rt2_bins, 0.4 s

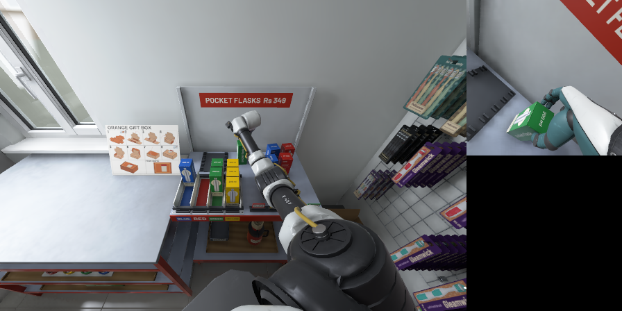R 582 -569 151, 0 -1 -100, 84 -54 0, 59, tips 15 10 124, 24 84 125, 7 84 126, -10 40 66, -21 39 60. Base. Head -40 40. Camera 60 -60 674, 58 -49 -65, -64 -77 0

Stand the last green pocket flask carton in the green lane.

0 128 128 124 128 128 128 117 128 127 128 128 122 128 128 122 128 128 128 128 128 128 128 128 128 128 128 128
